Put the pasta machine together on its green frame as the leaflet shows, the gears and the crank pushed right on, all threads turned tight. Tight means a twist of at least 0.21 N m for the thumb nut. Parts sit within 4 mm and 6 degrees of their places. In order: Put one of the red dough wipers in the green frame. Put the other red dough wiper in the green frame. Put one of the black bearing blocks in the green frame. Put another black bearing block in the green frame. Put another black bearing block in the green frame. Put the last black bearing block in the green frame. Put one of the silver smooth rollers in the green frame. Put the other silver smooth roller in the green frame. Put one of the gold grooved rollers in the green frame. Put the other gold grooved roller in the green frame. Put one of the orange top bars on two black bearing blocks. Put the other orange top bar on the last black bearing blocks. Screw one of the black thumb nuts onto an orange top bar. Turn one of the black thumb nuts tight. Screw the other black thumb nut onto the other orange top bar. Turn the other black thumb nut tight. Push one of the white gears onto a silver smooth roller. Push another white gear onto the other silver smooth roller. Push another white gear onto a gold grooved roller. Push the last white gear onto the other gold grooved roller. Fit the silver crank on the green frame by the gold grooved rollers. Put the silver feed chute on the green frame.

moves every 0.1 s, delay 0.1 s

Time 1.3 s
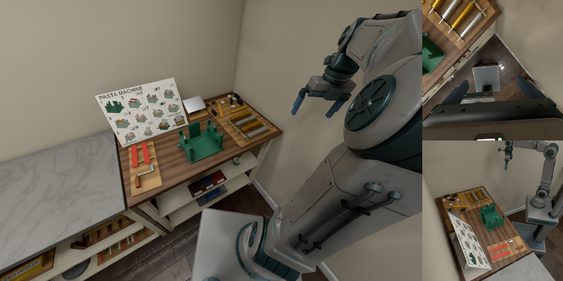C549 R592583350500600499599500485110e551521273

hold
R494500499500499500500
R484500497500498500500
R470500494500496500500
R458501491500495500500
R451501489500494500500
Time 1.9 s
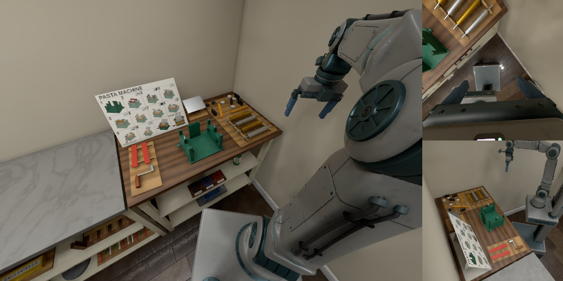C549 R583583349500600499599500489110e548521270

R448501487500494500500
R447501487500494500500
R447501486500494501500
R447501485500494501500
R448501484500493500500
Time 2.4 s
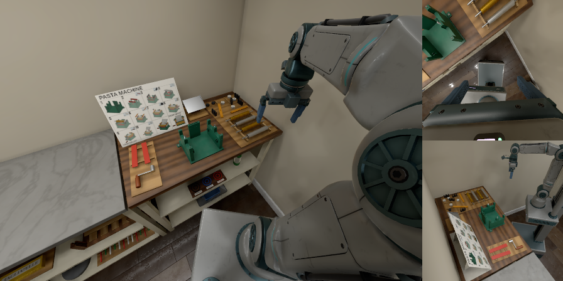C549 R555584342500600500600500500110e542520256

R448501484500493500500
R448501484500494501500
R449501483500494501500
R449501482500494501500
R451501482500494500500
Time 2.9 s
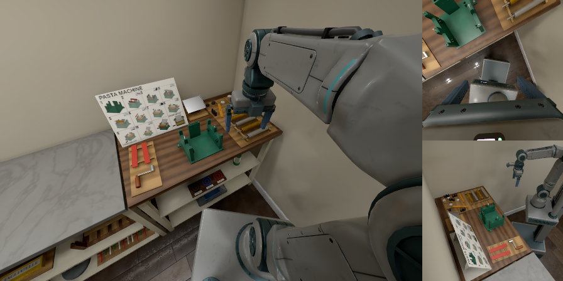C549 R525585332500600500599500513110e538521245

R454501483500494500500
R463500485500495501500
R474500489500497501500
R484500494
R491500497499499500500
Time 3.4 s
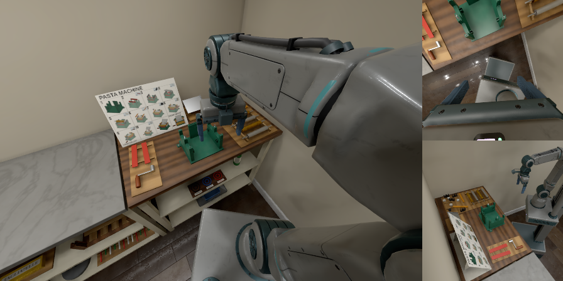C549 R508585326500600501598499520110e538521243

R496500499
hold
hold
B500500499
B499500495
B497500486
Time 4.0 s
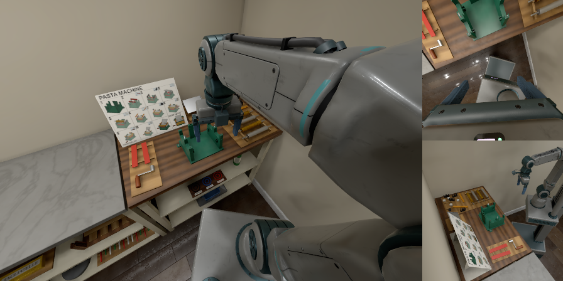C549 R506585325500600500598500521110e538521243

B494500475
R501500500 B492500464
B490500456
B488501448
B486501441
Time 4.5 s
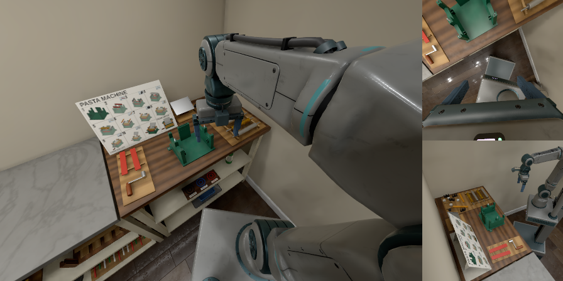C549 R506585325500600500598500521110e538521243

B484501435
R501500500 B483501430
B482501425
B482501421
B481502418
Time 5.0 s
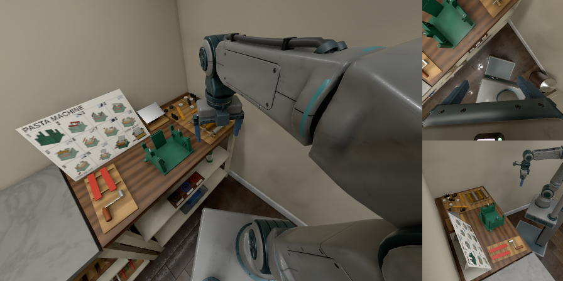C549 R507585325500600500598500521110e538521243

B481502416
B480502416
B481502419
B481502421
B482502425
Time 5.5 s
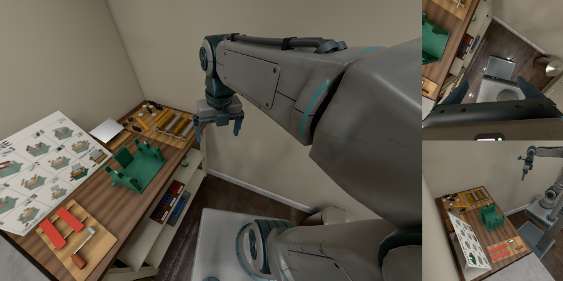C549 R507585325500600500598500521110e538521244

B483502429
B485501435
B486501442
B488501448
B490501455
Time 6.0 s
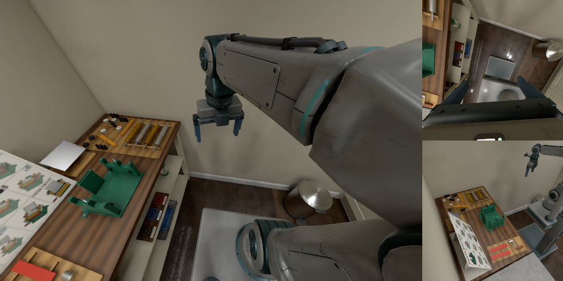C549 R507585325500600500598500521110e538521244

R500500500 B492501464
R499500500 B494501474
B496501484
B499501493
B507501498
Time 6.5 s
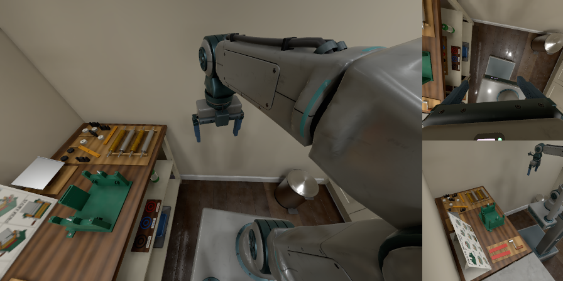C549 R506585325500600500598500521110e538521244

B522501500
B538501498
B550500495
B555500493
R500500500 B554500495
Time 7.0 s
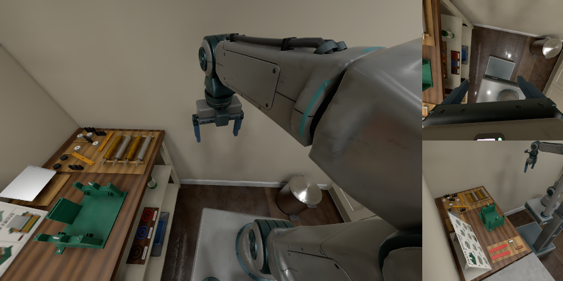C549 R506585325500600500598500521110e538521243

B547500496
B534500496
B518500496
B505500499
B501500506
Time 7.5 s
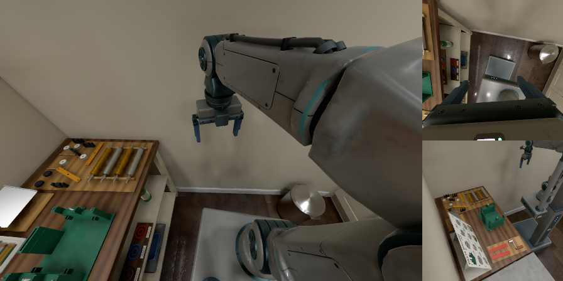C549 R506585325500600500598500521110e538521243

B504500515
B508500523
B511500529
B513500534
B515500539
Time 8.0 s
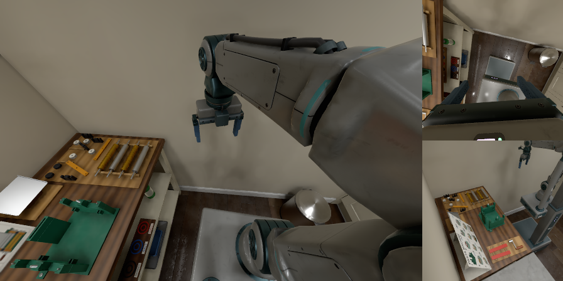C549 R506585325500600500598500521110e538521243

B518500544
R499500500 B520500550
B522501555
B524501561
B526501565
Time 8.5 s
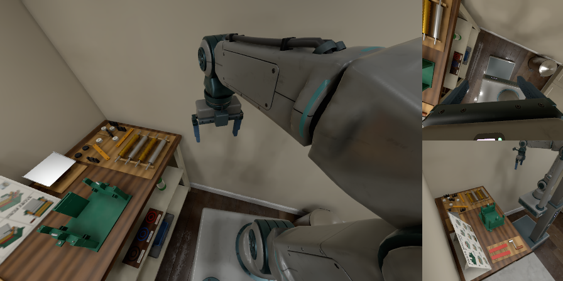C549 R506585325500600500598500521110e538521242

B527501568
B528502573
B530502577
B531502580
R500500500 B532502581
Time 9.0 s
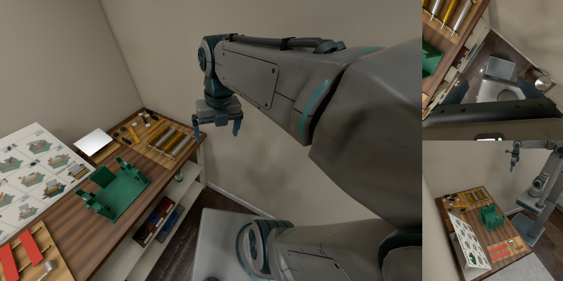C549 R506585325500600500598500521110e538521243

B533502584
B534503585
B534503587
B534503587
B534503585
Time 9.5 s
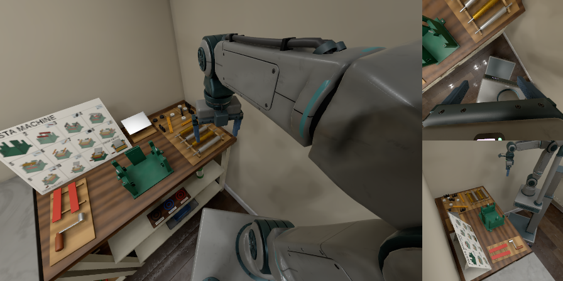C549 R506585325500600500598500521110e538521242

B534503584
B533503583
B532503582
B531503580
B531503577
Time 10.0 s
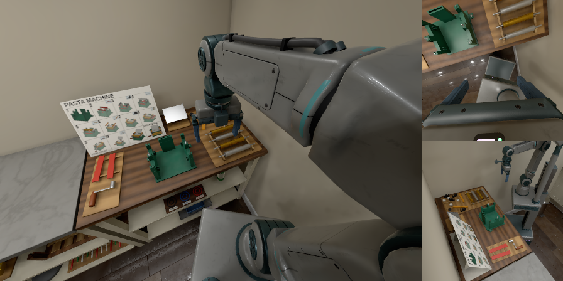C549 R506585325500600500598500521110e538521242

B530503573
B528502570
B526502566
B525502562
B523502559
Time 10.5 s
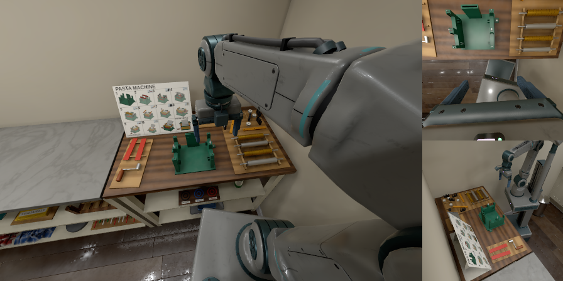C549 R506585325500600500598500521110e538521243

B521502553
B519502547
B516502541
R501500501 B514501535
B512501530
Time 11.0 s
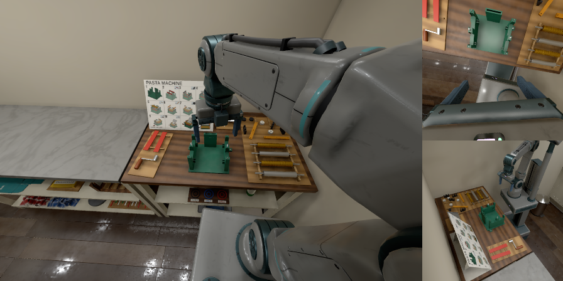C549 R506585325500600500598500521110e538521243

B509501525
B506501519
B504501513
hold
R501500500
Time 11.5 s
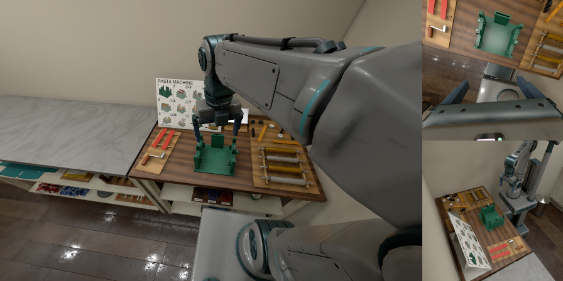C549 R506585325500600500598500521110e538521243

hold
hold
hold
R493498507500501500500 B500500500
R485497514499502500500
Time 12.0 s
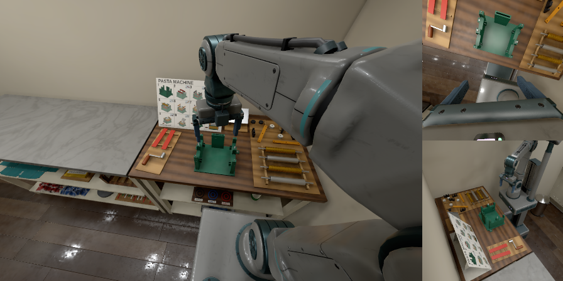C549 R505585326500600500598500520110e538521245

R475500524498503500500
R468506531498505500460
R465514534499506500460
R465521534499505500460
R466526532499505501464
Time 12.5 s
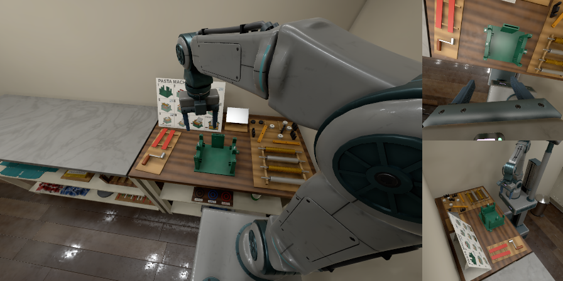C549 R491588340501600497599499513070e538520265

R467530531499505501500
R469532530498505500500
R469533530498505500500
R470534529499506501500
R470534528499506501500
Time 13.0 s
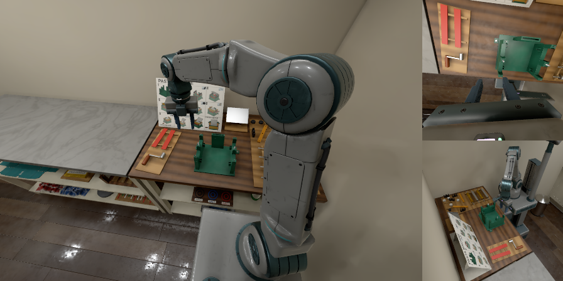C549 R473606357500600493600500502044e531530298

R471535528499505500500
R471536528499505500500
R472537527499505500500
R473537526499505501500
R473539526499505501500
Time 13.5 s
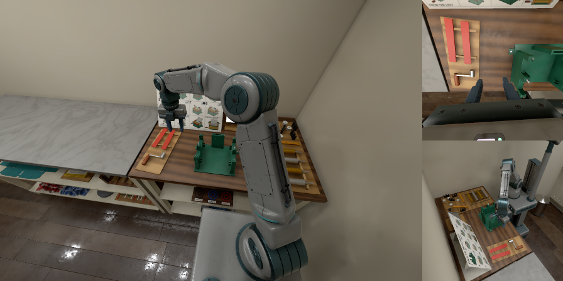C549 R457626372500599490600500493044e519546319

R473539525499505500500
R474539525499505500500
R474538525499505501500
R476536523499505501500
R479531520499504500500
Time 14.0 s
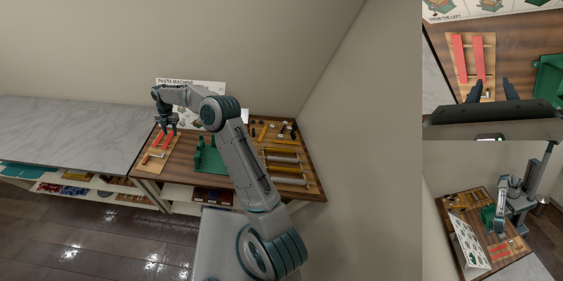C549 R445644384498599487599500484044e507564330

R484523515499503500500
R490516510
R495508506500501500500
R497503503500501500500
hold
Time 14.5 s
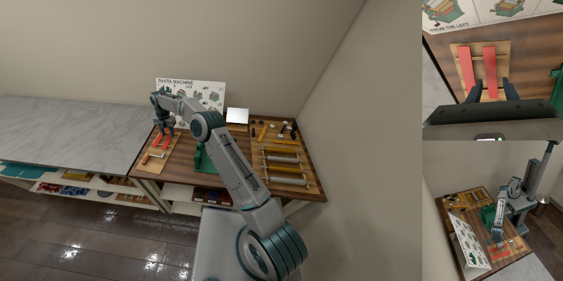C549 R438654390498599486598499480044e498581335

hold
hold
hold
hold
R500508499
R500515498
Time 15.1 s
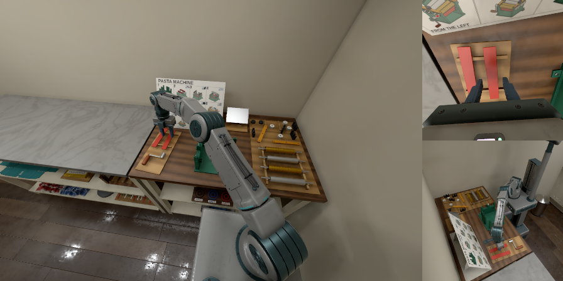C549 R438655390498599486598499480044e498582335

R500518498
R500514498
R500510498
R500506499
hold
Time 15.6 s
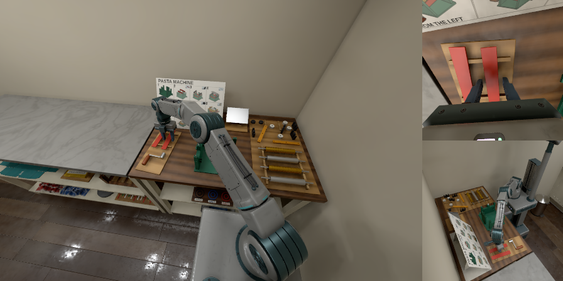C549 R438662389498599486598499480044e498583335

hold
R500500500500500500460
R500500500500500500460
R500500500500500500464
hold
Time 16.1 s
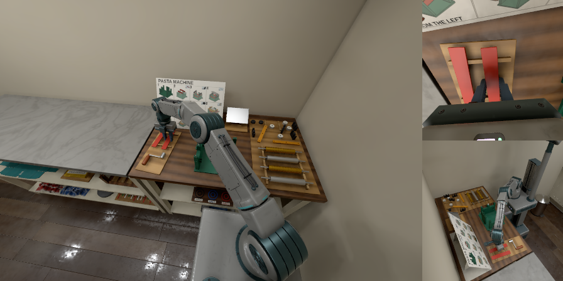C549 R438662389498599486598499480027e498584336

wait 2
R502489499501499499500
R504477499502498498500
R508462499504495495500
R512454498505493492500
R514448497506491490500
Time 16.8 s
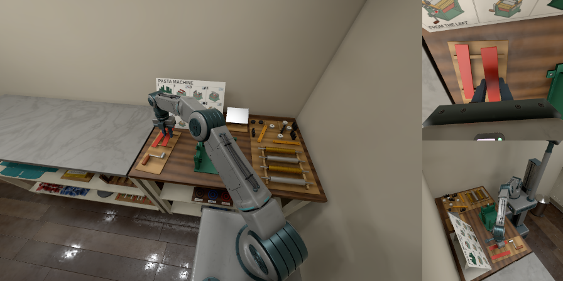C549 R440651389504599490599495485027e498578333

R515446496507491489500
R516446497508490489500e501474483
R518449497508489488500e503474483
R521455496508489487500e504473480
R523462495509489487500
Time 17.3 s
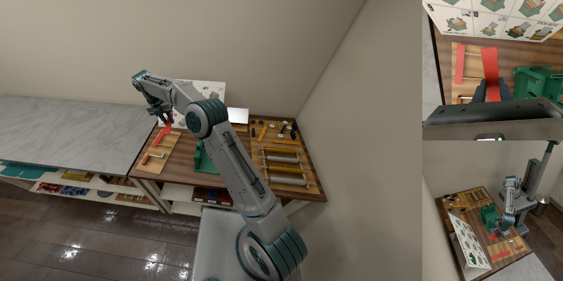C549 R450621387526596508596474502027e498561322

R524469494509489487500
R525474495509488487500
R526479495509488487500
R526481494508489488500
R526484494508489488500
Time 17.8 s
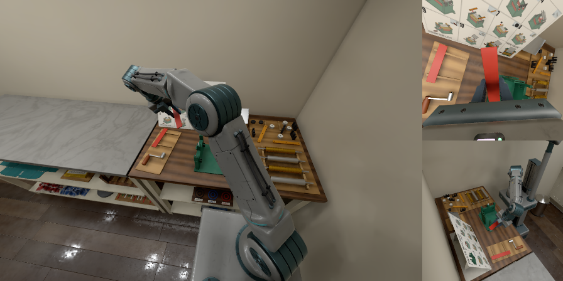C549 R463608384543585531586451516027e504545309

R526486494509488487500
R527488493509489487500
R527488493509489487500
R526489494509489488500
R525490494509488488500
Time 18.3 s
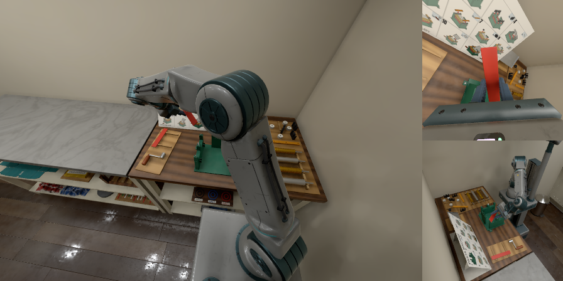C549 R476602381552568552569431522027e510536299

R525490493509488487500
R526489493509489487500
R526489493508489488500
R525490493508489488500
R524492493509489487500
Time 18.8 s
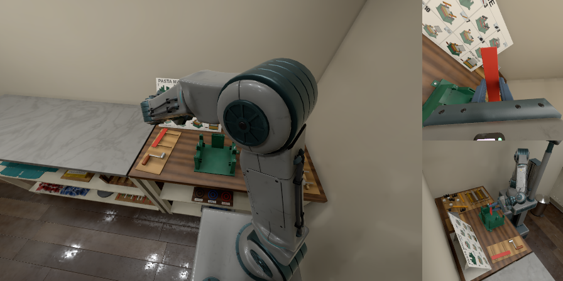C549 R491596378551544574544413522027e520527284

R524494493509489487500
R524497492509489488500
R524500492509489488500
R523507492509489487500
R521516493509489487500
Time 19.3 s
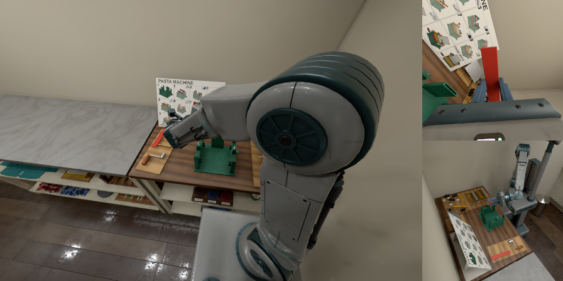C549 R504595373541519589518402513027e526523277

R518531493507490489500
R513544494506492492500
R508551496504494494500
R503553498502497496500
R502551498501498498500
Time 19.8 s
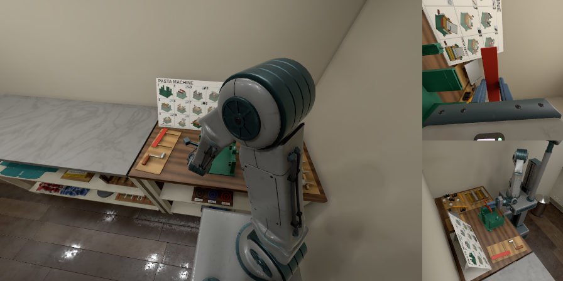C549 R510618370530505595503400505027e515532294

R501546498501498498500
R502534498
R501523499501499499500
R501513499
R500506500
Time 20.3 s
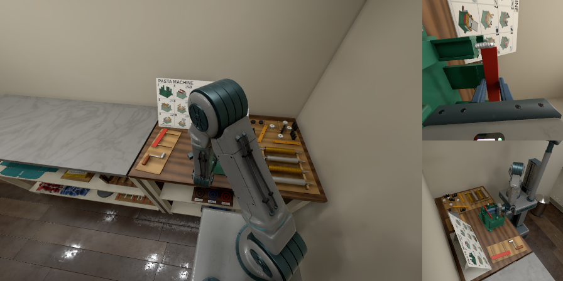C549 R510634370528503596500400503027e504544308

R500502500
hold
hold
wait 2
R500504500498500500500
R500509500496500500500
